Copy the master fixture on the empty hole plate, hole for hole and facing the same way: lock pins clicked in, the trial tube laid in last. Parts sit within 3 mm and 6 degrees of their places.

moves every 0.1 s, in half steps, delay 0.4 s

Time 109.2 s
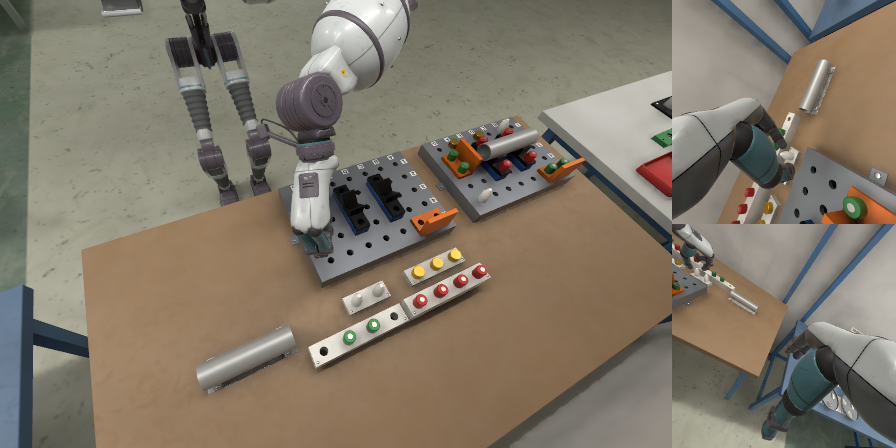C558 R355591360499600500538501407119t521486652i530630654m506630655e250582430 L507631319532594493512503599015t522467653i523416654m509446593e543555449

L531532411499518504500
L524536427499514504500
L519540447498510502500
L511536467498508500500
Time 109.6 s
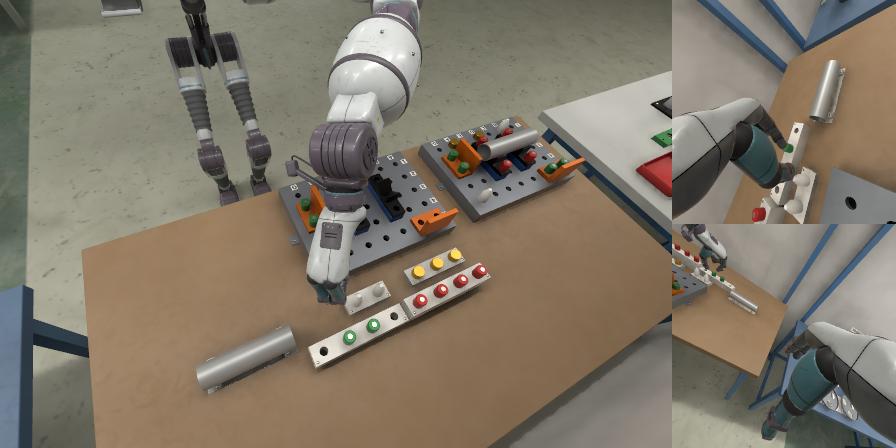C558 R355591360499600500538501407119t521486652i530630654m506630655e250582430 L515635297527596489527503596015t522467653i523416654m509446593e535567436

L505528487
L502518498498500498500
hold
hold
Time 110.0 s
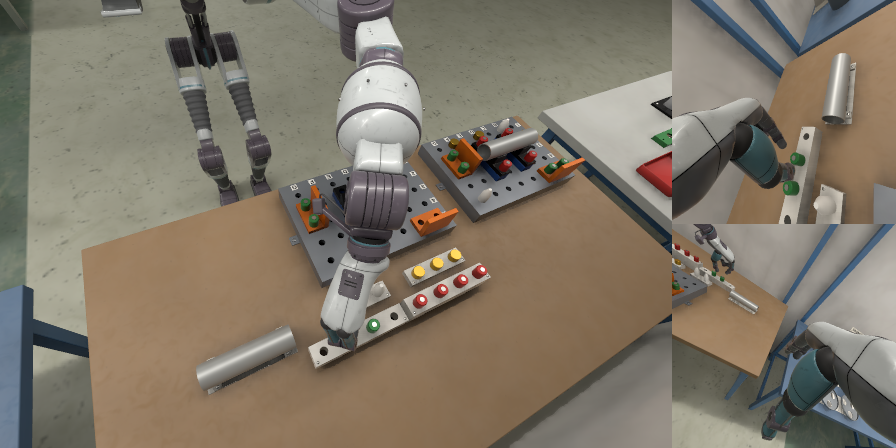C558 R355591360499600500538501407119t521486652i530630654m506630655e250582430 L520642282522597487537504593015t521467653i523416654m509446593e521582424

hold
hold
L500510498
L500520498
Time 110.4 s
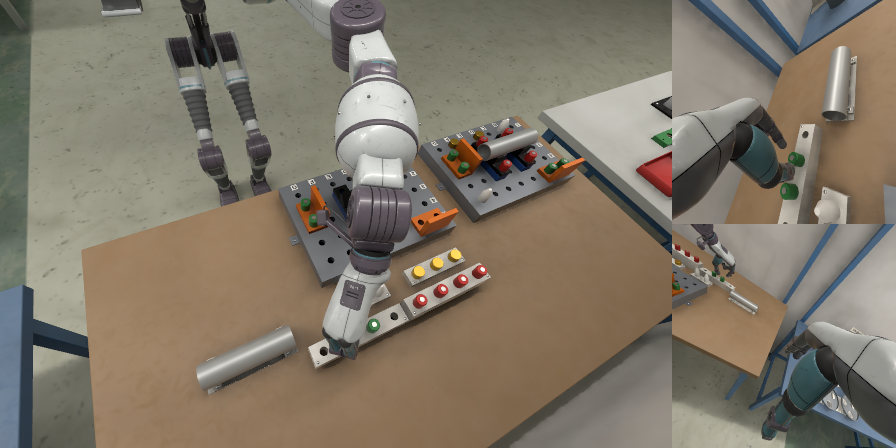C558 R355591360499600500538501407119t521486652i530630654m506630655e250582430 L521646280523596486538505592015t521467653i523416654m509446593e519585422

L500528500
L500530500
L500524500
L500514500
L500504500
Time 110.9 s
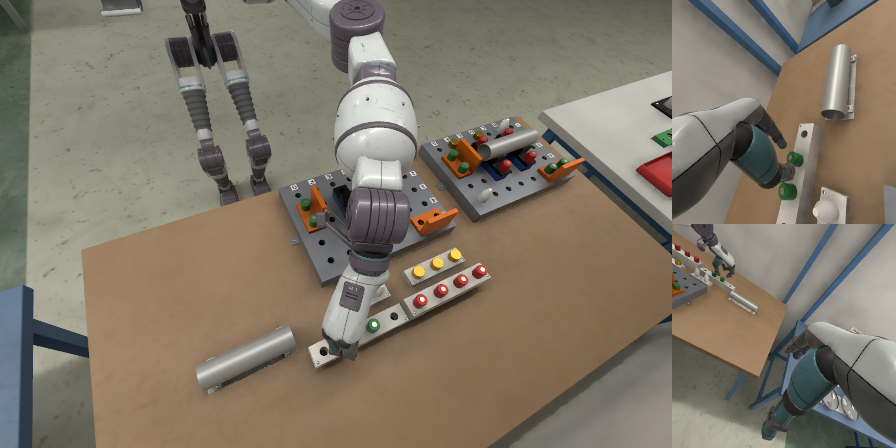C558 R355591360499600500538501407119t521486652i530630654m506630655e250582430 L521647280523596486538505592015t521467653i523416654m509446593e518586422

hold
hold
Lt500498500i500502500
Lt500497500i500503500
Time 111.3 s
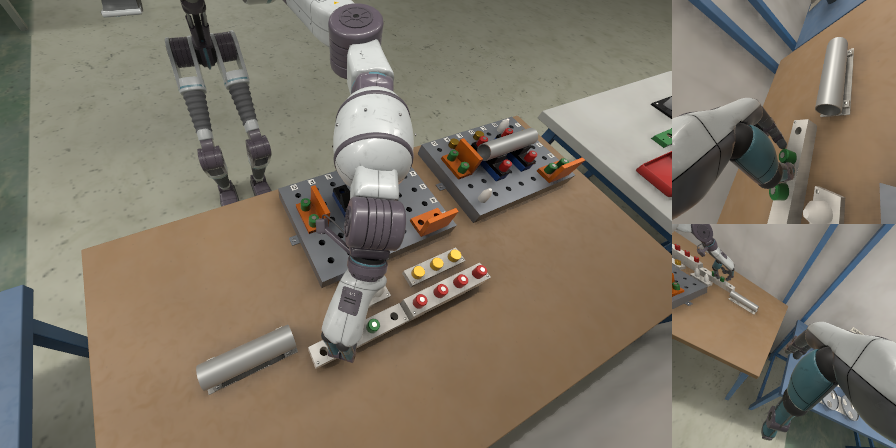C558 R355591360499600501538501407119t521486652i530630654m506630655e250582430 L521652279523596486538505592015t521467653i523416654m509446593e518589422

Li500503500
Lt500497500i500503500
Li500503500
Lt500497500i500503500
Lt500501500i500499500
Lt500494498i501507498m500500498
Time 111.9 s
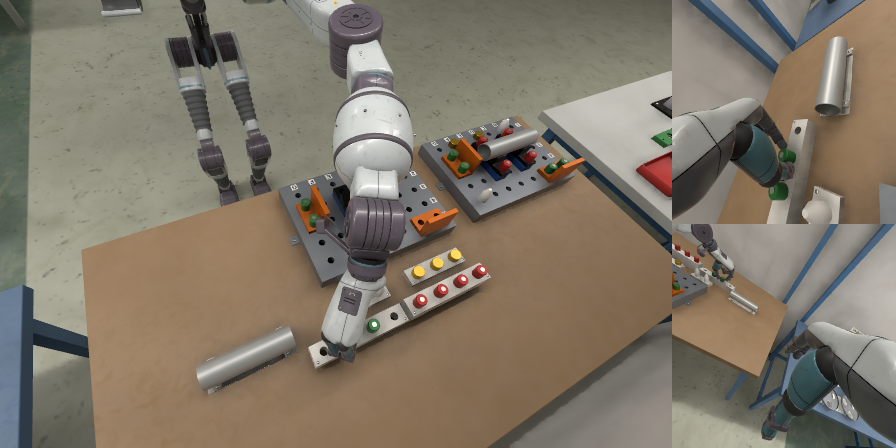C558 R355591360499600501538501407119t521486652i530630654m506630655e250582430 L521652280523596486538505592012t522464653i523419655m509446593e518589422

Lt501486496i502514496m500501496
Lt502480494i503519494
L500496500m500500496
L500488500i503518494m500500496
L500470500m500500496e502478500
L500450500m500500496e502464498
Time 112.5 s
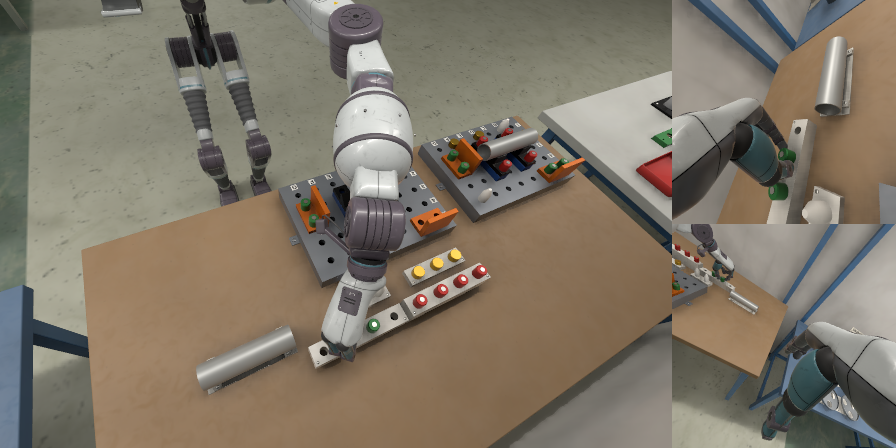C558 R355591360499600501538501407119t521486652i530630654m506630655e250582430 L521652280523596486538505592008t522462652i524422654m509446590e518589422

L500434502m500500496e504460499
L503428503
L514432517500506500500m500500496
L528444541500512500500
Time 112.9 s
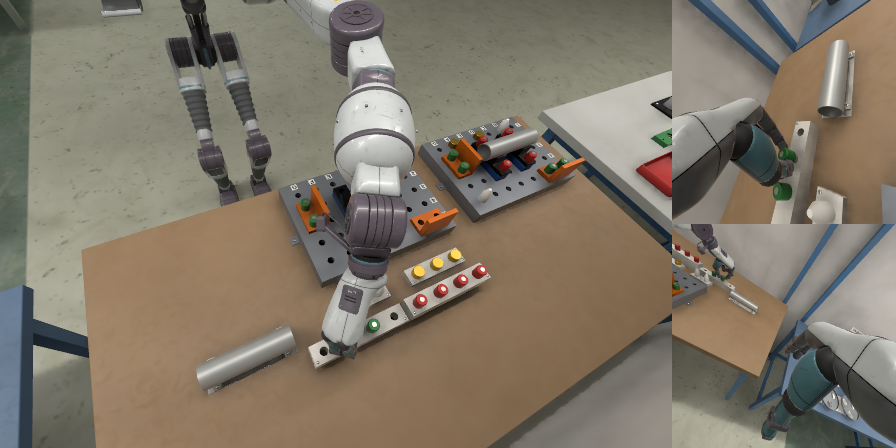C558 R355591360499600501538501407119t521486652i530630654m506630655e250582430 L521649279523596486538505592007t522462652i524423654m509446585e518588422

L545456564500518500500
L557464579500522502500m500498499
L561470587500524502500e587492575
L561476589502526502500e577492577
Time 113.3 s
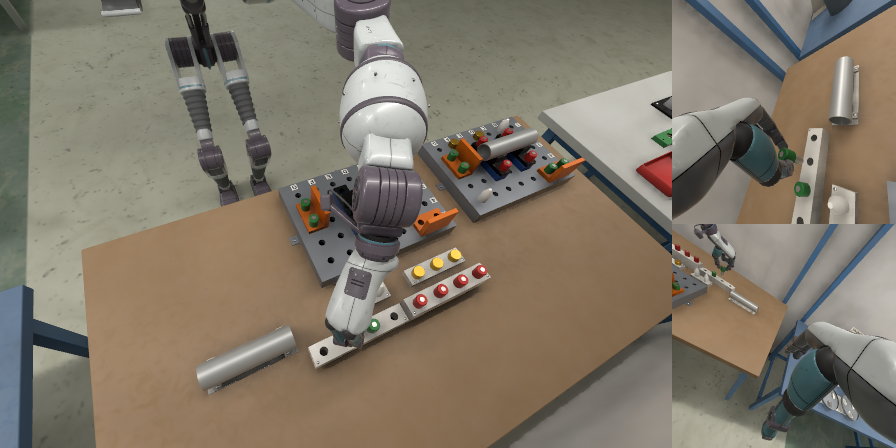C558 R355591360500600501538501407119t521486652i530630654m506630655e250582430 L522635282523596485541505591007t522462652i524423654m509446581e521580424

L561480589502526502500
L562482591502526502500
L563486590502526502500
L563484590502526502500e550510569
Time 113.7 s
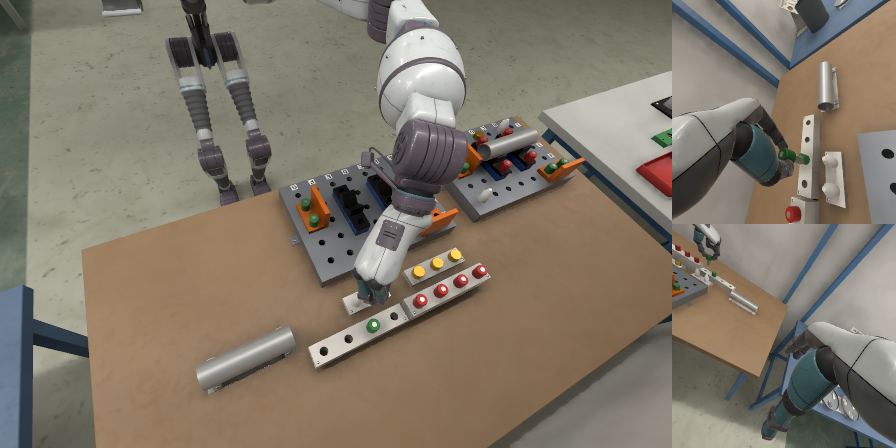C558 R355591360500600500538501407119t521486652i530630654m506630655e250582430 L533628298521596481554505584008t522462652i524423654m509444579e538577438

L563484590502526502500e545504570
L562486591502526502500e540506567
L561488589502526502500e535510562
L561496587502526502500e530512559
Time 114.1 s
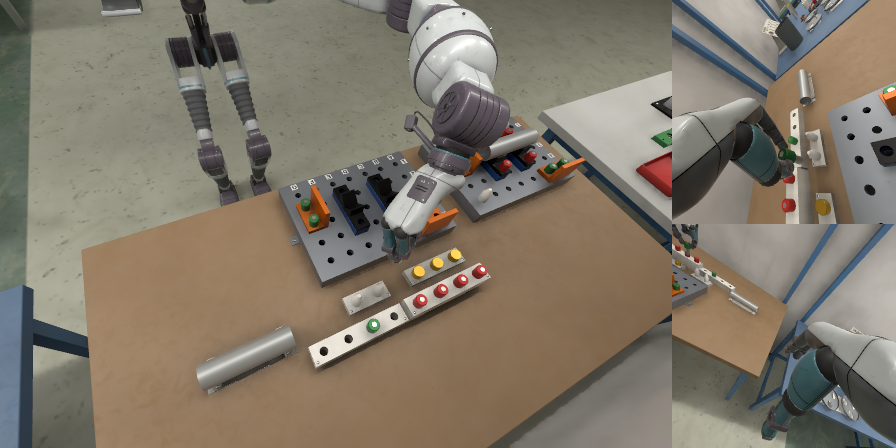C558 R355591360500600501538501407119t521486652i530630654m506630655e249582430 L546624317517596478569504572008t522462652i524423654m509444579e552578454

L555508578502522502500e526514550
L546520566502518502500e520514543
L534542550504514501500
L522558532502510502500
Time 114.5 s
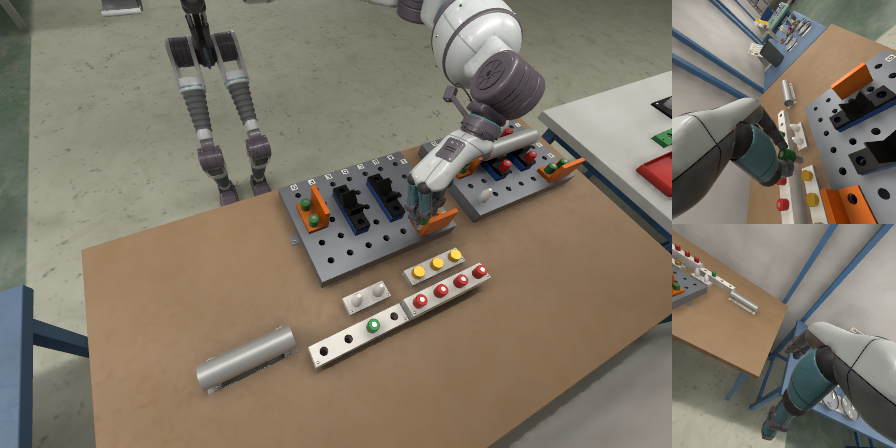C558 R355591361500600501538501407119t521486652i530630654m506630655e249581430 L558621336513596475581504558008t522462652i524423654m509444579e561579469

L512568518502506502500
L506562509502504500500
L503544503
L500528502e500508500
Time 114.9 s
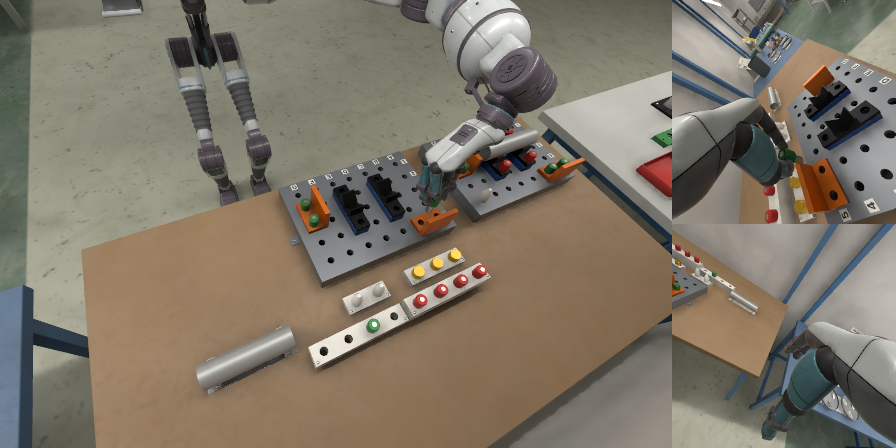C558 R355591361499600500538501407119t521486652i530630654m506630655e250582430 L566626348510596474588504548008t522462652i524423654m509444579e566583479

L500512500e500498500
hold
hold
hold
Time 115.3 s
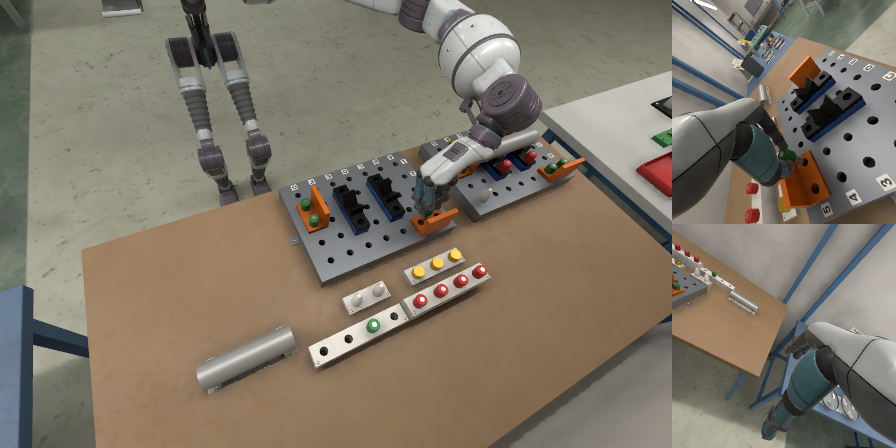C558 R355591360499600501538501407119t521486652i530630654m506630655e250582430 L568638350509596475589504546008t522462652i524423654m509444579e566589480

L500504500498500502500
L502508500
L502520502
L500528500
L500530500
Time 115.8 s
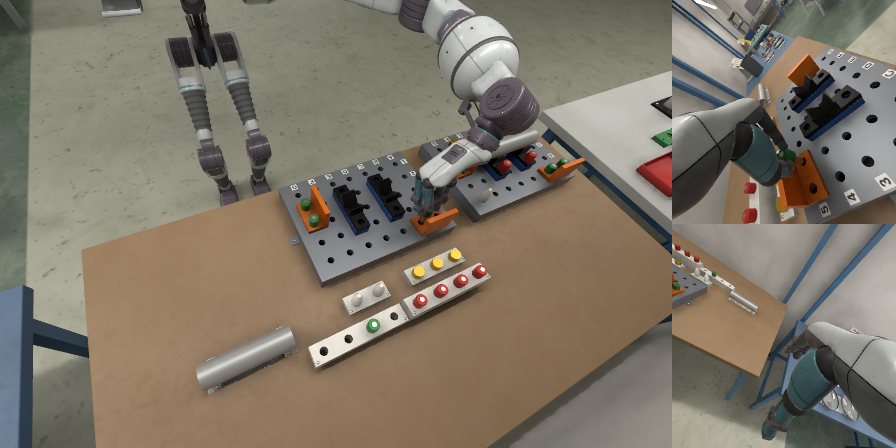C558 R355591360499600501538501407119t521486652i530630654m506630655e250582430 L568639350509596475589504546008t522462652i524423654m509444579e566589480

L500522500
L500518502
L500522500
L500524500
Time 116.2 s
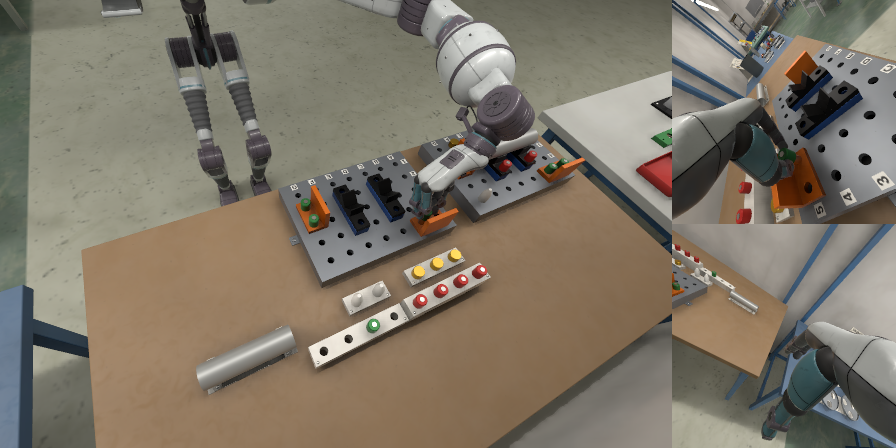C558 R355591360499600501538501407119t521486652i530630654m506630655e250582430 L568644350508596474589505546008t522462652i524423654m509444579e566591480

L500526500
L500530500
L502534500
L502526500e500502498
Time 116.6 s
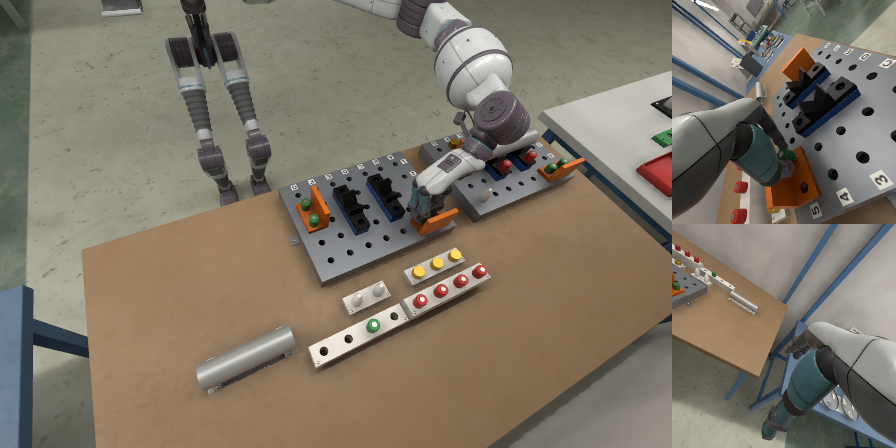C558 R355591361499600500538501407119t521486652i530630654m506630655e250582430 L568646350508596474588505546008t521461652i524422654m509444579e566593480

hold
L500506500
L500502500t505482495
L500500500
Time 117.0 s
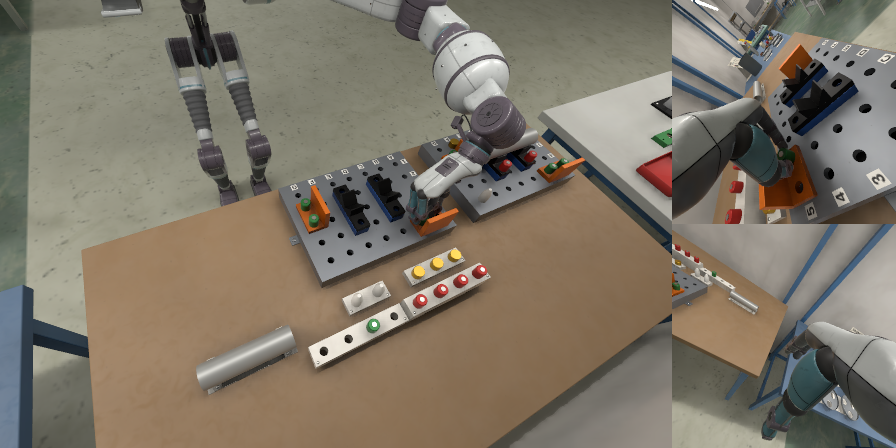C558 R355591361499600500538501407119t521486652i530630654m506630655e250582430 L568649350508596474588505546008t520461652i524422654m509444579e566594480

hold
L500502500
hold
Lt503486496i502514496
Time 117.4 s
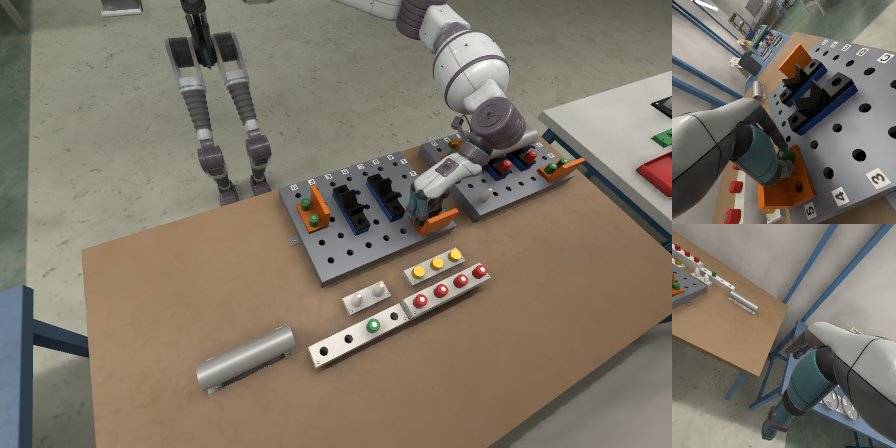C558 R355591360499600501538501407119t521486652i530630654m506630655e250582430 L568649350508596474589505546008t521461652i524423654m509444579e566594480

Lt501495499i500505499
Lt500501500i500499500
hold
Lt500501500
Li500499500
Lt501503500i500497500
Lt501507500i499493500m500501504
Lt501509500i499493500m500500507
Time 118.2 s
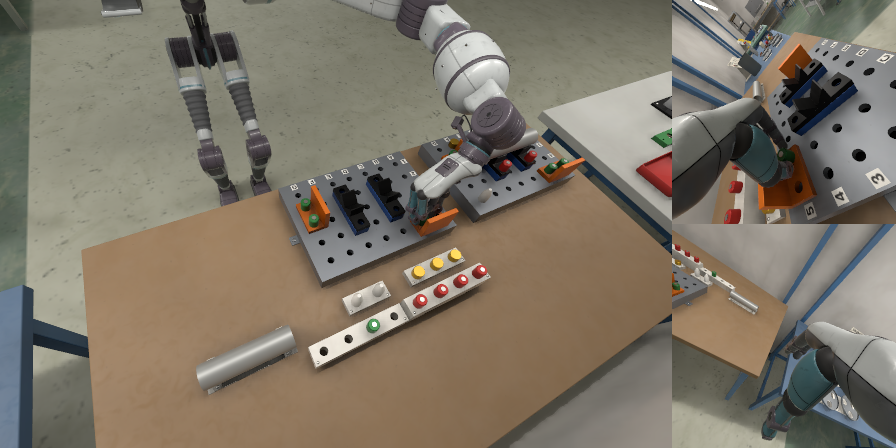C558 R355591360499600500538501407119t521486652i530630654m506630655e250582430 L568649350508596474589505546011t520463652i524421654m509444579e566594480

Lt501508500m500500507
L500498500t501506501m500500507
L500488500m500501506
L500472500t500501501m500501505
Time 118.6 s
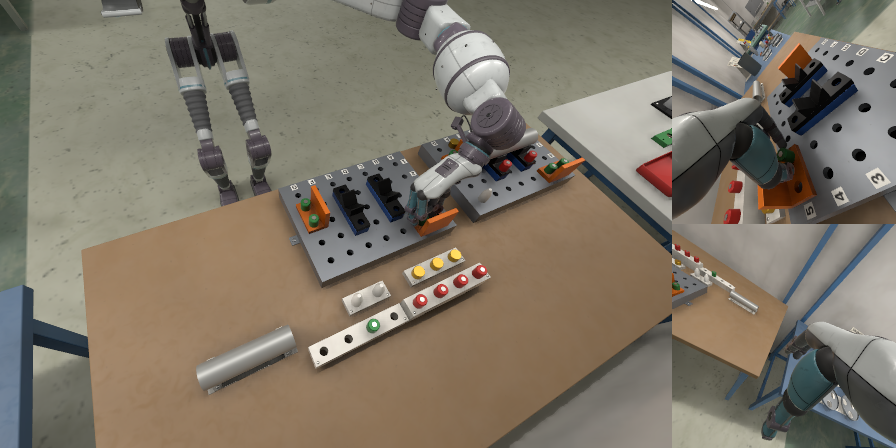C558 R355591360499600501538501407119t521486652i530630654m506630655e250582430 L568649350508596474589505546017t521468652i523416654m509445581e566594480

L500446500t500497500
L497428497m500500502e500470498
L489424478500498500500e493464485
L475434454498494498500e486468466
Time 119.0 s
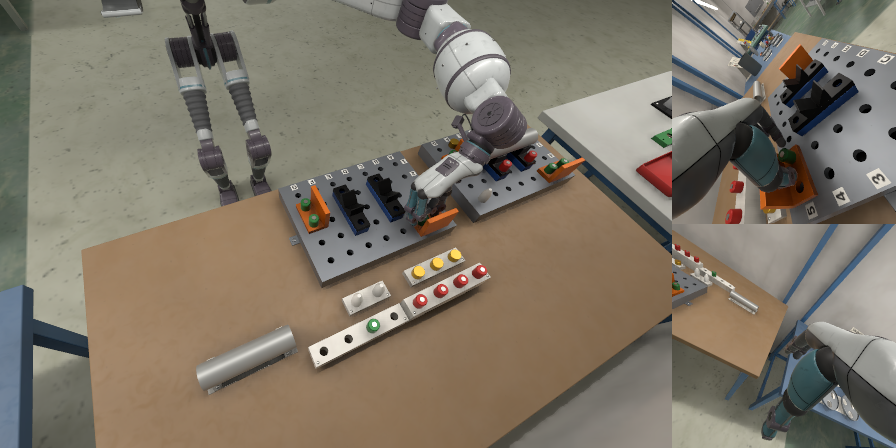C558 R355591360499600501538501407119t521486652i530630654m506630655e250582430 L568648350508596474589505546026t522475653i523412654m509445590e566593480

L459458429498492498500e476476448
L450478413495490497500
L445498402495488495500
L445508400495486495500
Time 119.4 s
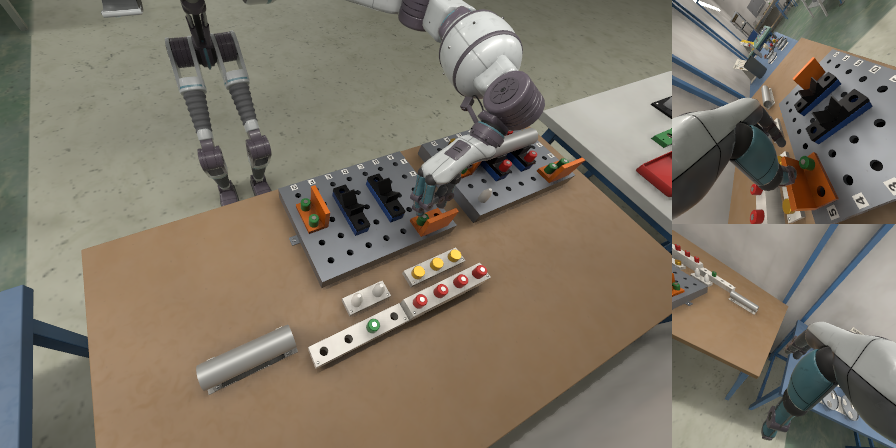C558 R355591361499600500538501407119t521486652i530630654m506630655e250582429 L566633347508596474588505547023t522473653i523412654m509446593e566588479

L443516402493488495500e455500428
L443520402493488495500e451498427
L443522402493488495500e444502426
L443524402492488494500e440508425
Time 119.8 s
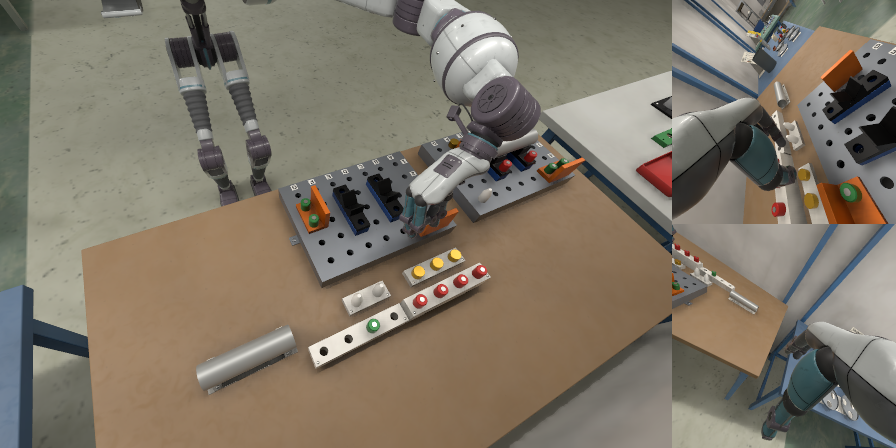C558 R355591360499600501538501407119t521486652i530630654m506630655e250582429 L556629329512595472584505554023t522472653i523412654m509446593e560585466

L446526406492488494500e436508424
L449534411495488495500e428512428
L456536422495488495500
L463542435495492495500
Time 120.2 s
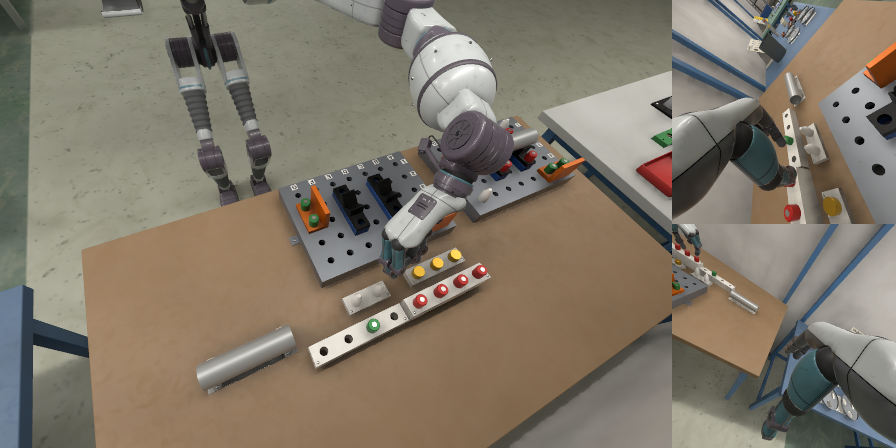C558 R355591360499600500538501407119t521486652i530630654m506630655e250582429 L545633308517594470580505560023t522472653i523412654m509446593e549585449

L476550458495494497500
L489554480
L501550496
L500540500
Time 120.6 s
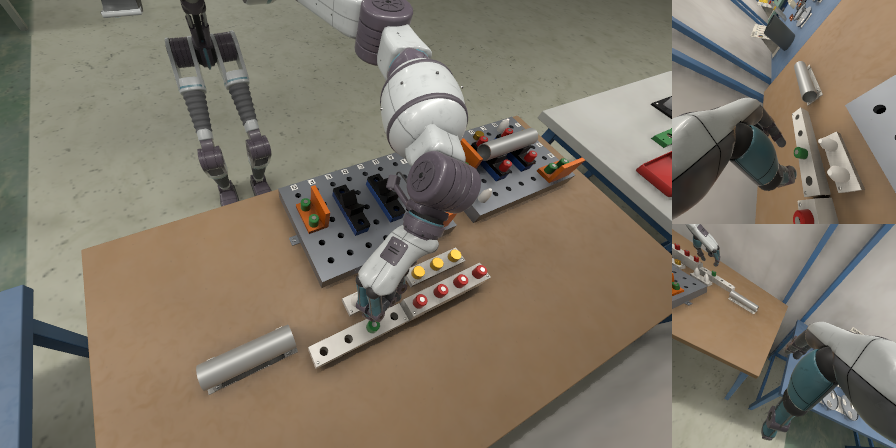C558 R355591360499600501538501407119t521486652i530630654m506630655e250582429 L535639290522592469575504566023t522472653i523412654m509446593e534587434

L500528502500500498500
L500518500
hold
hold
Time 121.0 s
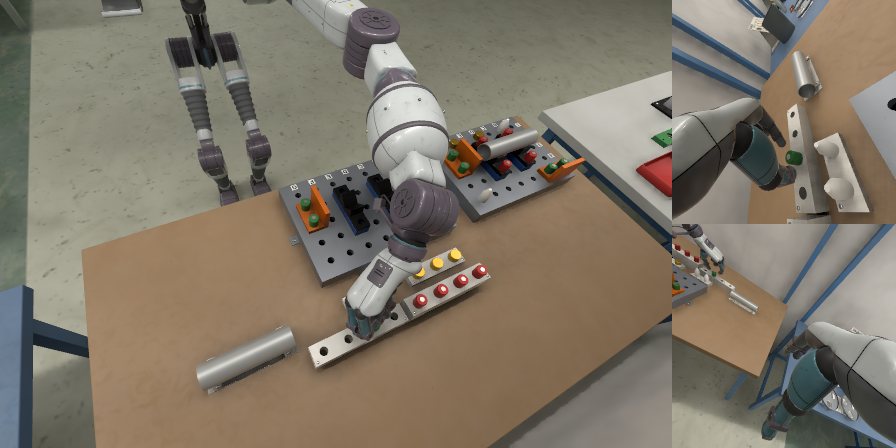C558 R355591360499600500538501407119t521486652i530630654m506630655e250582430 L533649286524592468573505568023t522472653i523412654m509446593e527593429

hold
hold
hold
Lt500497500i500502500
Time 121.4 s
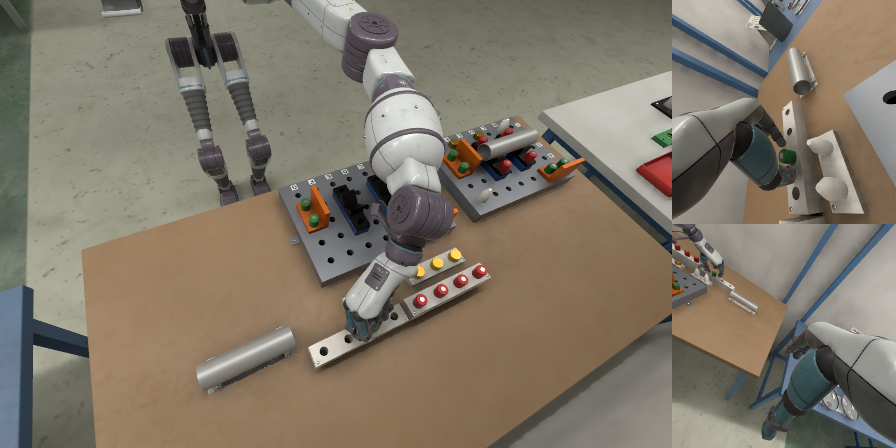C558 R355591360499600501538501407119t521486652i530630654m506630655e250582430 L533652286524592468574504568023t522472653i523412654m509446593e527595429

Lt500495500i500503500
Li500503500
Lt499496500i500503500
Lt499496500i500504500
Lt499496500
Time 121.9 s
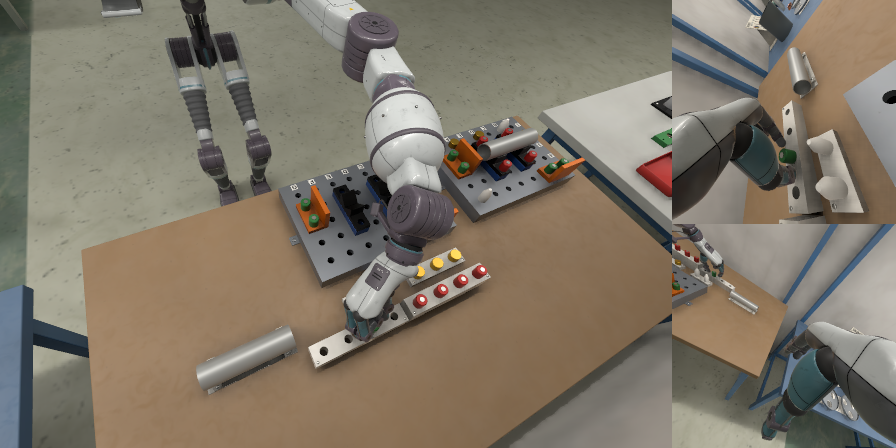C558 R355591360499600501538501407119t521486652i530630654m506630655e250582430 L533652286524592468573504568022t522472653i523413654m509446593e527595429

Lt500496500i500504500
Lt500496500i500504500
Lt500496500
Lt500499500i500499500
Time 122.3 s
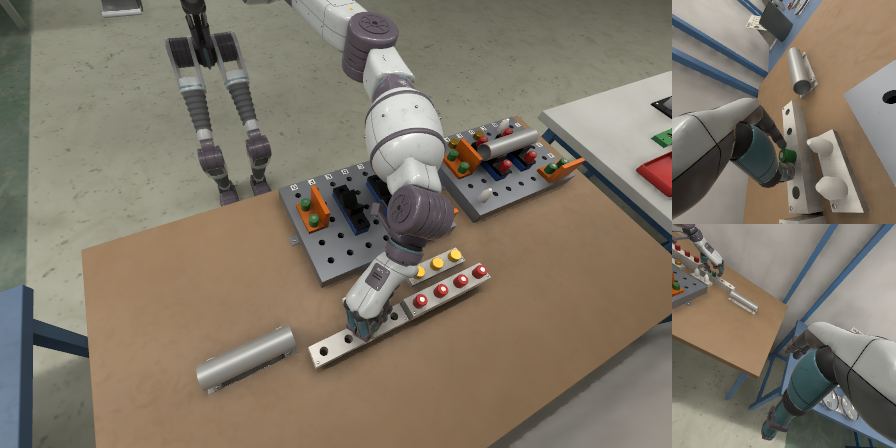C558 R355591360499600501538501407119t521486652i530630654m506630655e250582430 L533652286524592468573504568015t521466653i523417654m509446593e527595429

Lt501493498i501507498m500500498
Lt502485495i503515495m500501496
Lt502480494i503520494
Lt502481494m500500496
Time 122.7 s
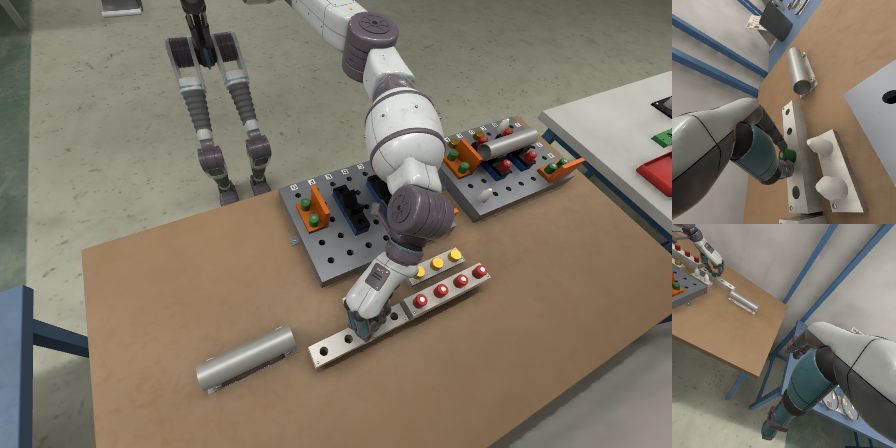C558 R355591360499600500538501407119t521486652i530630654m506630655e250582430 L533652286524592468573504568009t521463654i523420655m509446593e527595429

L500494500m500500496
L500486500m500500496
L500468500m500500496
L500446500e505466503
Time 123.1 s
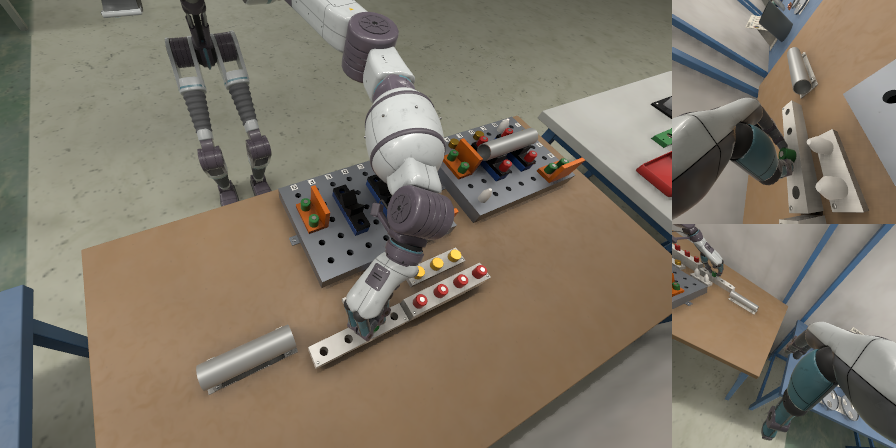C558 R355591360499600501538501407119t521486652i530630654m506630655e250582430 L533652286524592468573504568006t521461653i524422654m509446589e527595429

L501428504m500500496e510456506
L504422509500502500500e514458509
L518430527500506500500m500499497e530466522
L536444551500514500500e553476543
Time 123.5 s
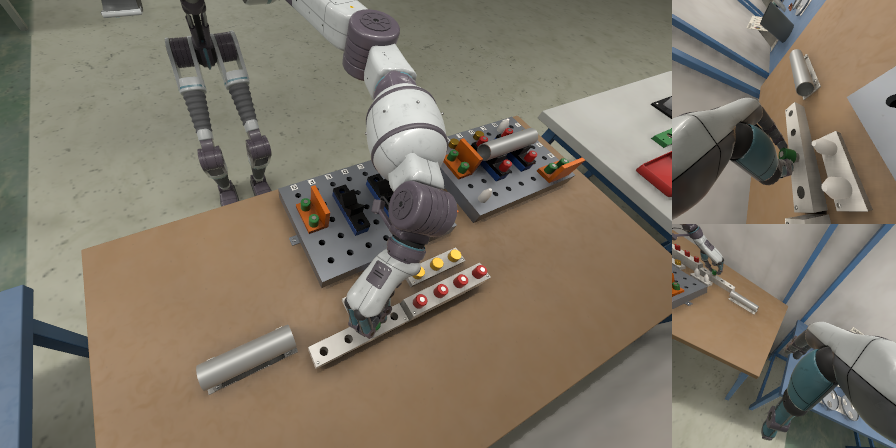C558 R355591360499600501538501407119t521486652i530630654m506630655e250582430 L533648286524592468573504568006t522461653i523422654m509446584e527594429

L554452574500518502500e569486562
L563464588500522502500m500499499e572494572
L566466592500524502500e566494575
L564472594500524502500e561500572
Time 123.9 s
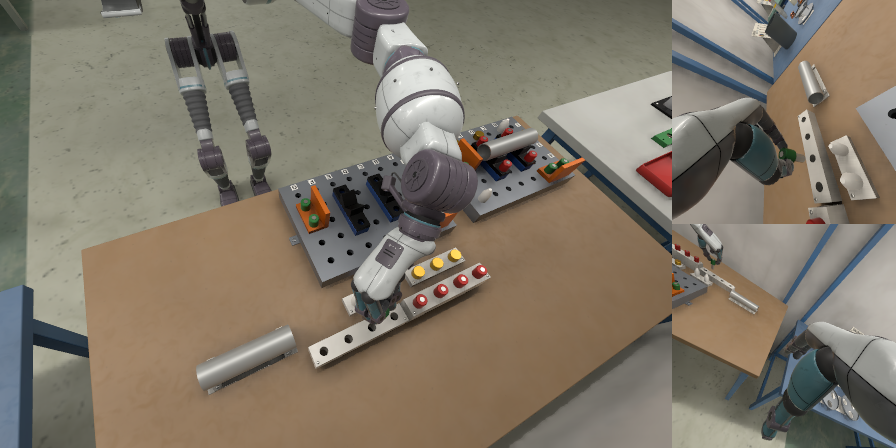C558 R355591360500600501538501407119t521486652i530630654m506630655e250582430 L535633290524591467575504566007t522461653i523422654m509445580e531585431

L564480594502524502500e553504570
L566480594502524502500e547502563
L567478596502526502500e541498563
L567480596502526502500e535502556
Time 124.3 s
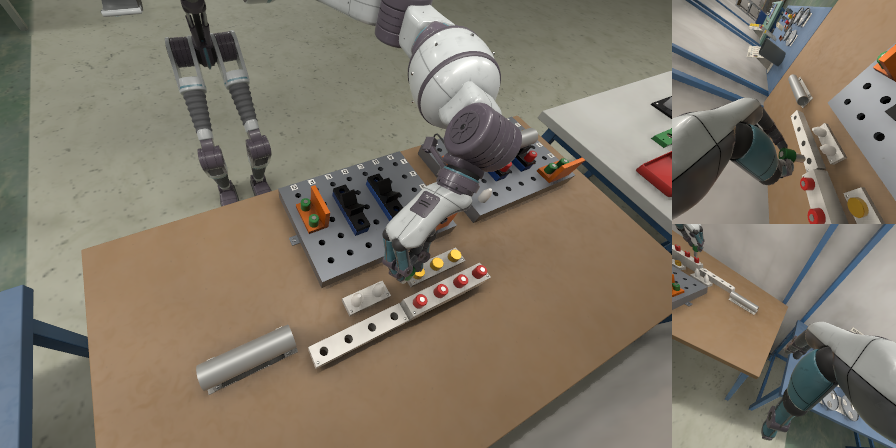C558 R355591360499600500538501407119t521486652i530630654m506630655e250581430 L548625308519591463585504553007t522461653i523422654m509444579e546583446

L566480594502524502500e531498555
L565490596502524502500e529502555
L564502592502524500500e526508550
L560522585502522500500e522512542
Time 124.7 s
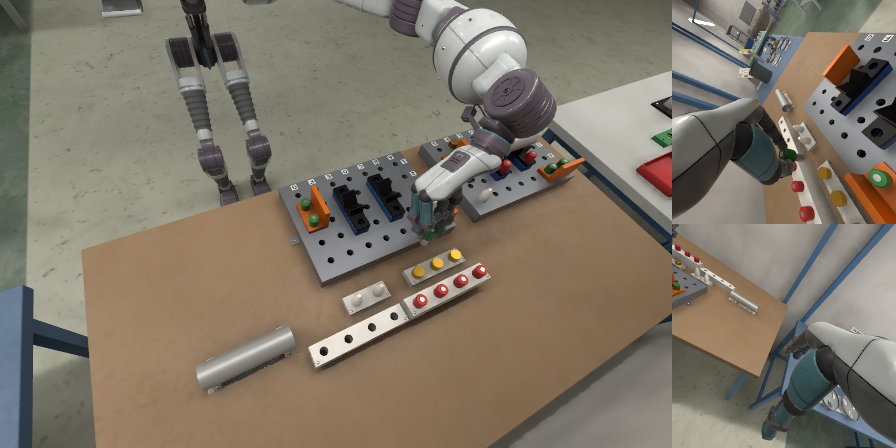C558 R355591360500600501538501407119t521486652i530630654m506630655e250582430 L560621328512591461593504537007t522461653i523422654m509444579e557583461

L546546568502518502500e516520533
L531566544502512502500e510528524
L515572523e506528509
L509566512502504500500
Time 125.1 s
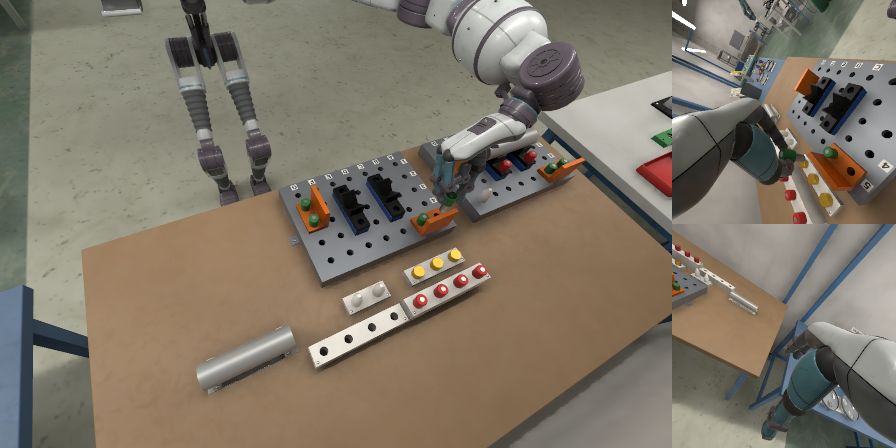C558 R355591360500600500538501407119t521486652i530630654m506630655e250582430 L573620347506591459598503521007t522461653i523422654m509444579e563584473

L503546505
L501532504
L500516500
hold
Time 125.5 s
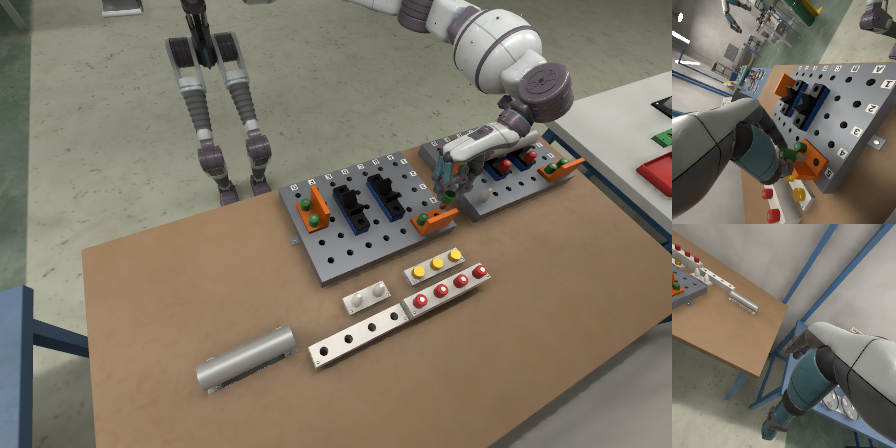C558 R355591360499600501538501407119t521486652i530630654m506630655e250582430 L579633355502591460599504514007t522461653i523422654m509444579e566589479

hold
hold
L502502500500500502500
L503508497501500504500
